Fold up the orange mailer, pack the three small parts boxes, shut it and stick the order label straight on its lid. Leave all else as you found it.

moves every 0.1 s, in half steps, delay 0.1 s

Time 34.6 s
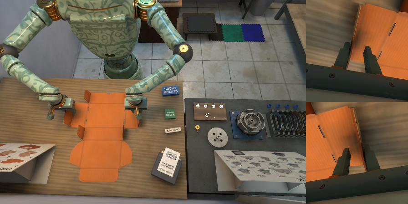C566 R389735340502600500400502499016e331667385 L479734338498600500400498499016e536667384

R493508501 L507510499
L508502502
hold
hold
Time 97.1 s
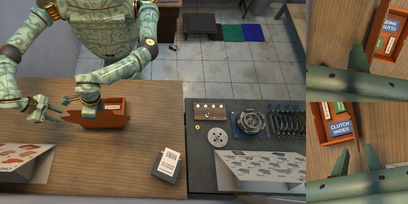C566 R396700319545589501502500400034e337665381 L439678310480596483497517599000e497647372

R511522501 L458498501
R503506502500500500490 L459498504
L466498515
L475498527
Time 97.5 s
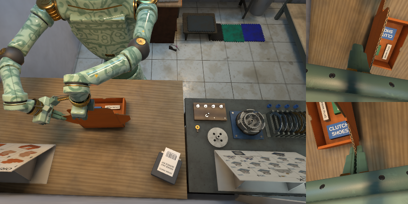C566 R398704319545589501501500400002e338668381 L430678311480597483497517599000e487646372

R502498501500498500500 L487496534
R501498503498498499500 L498496540
L500500544
L500508548
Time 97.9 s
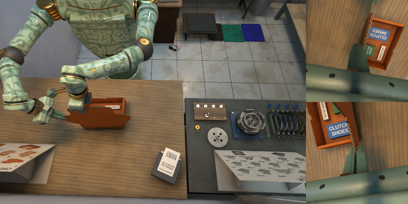C566 R398704319545589500502499400002e338668381 L427678318480596482497518598000e491646372

L499520550
L498534547
L500548537
L502556524
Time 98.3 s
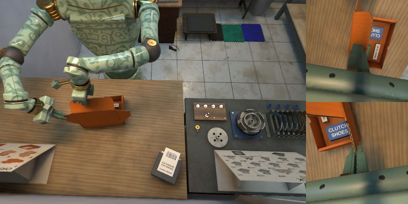C566 R398704320545589500503498400002e338669381 L427682328480596481497518598000e499648371

L503556511
L504550500
L503540495
L502534492
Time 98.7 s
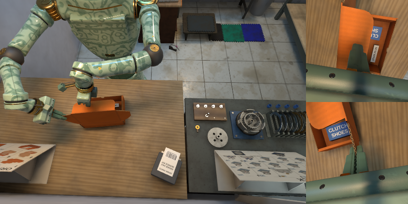C566 R398704320545589500502499400002e338669381 L427693330479596482497518598000e501654371

L502528492
L502522492
L501516494
L501510498
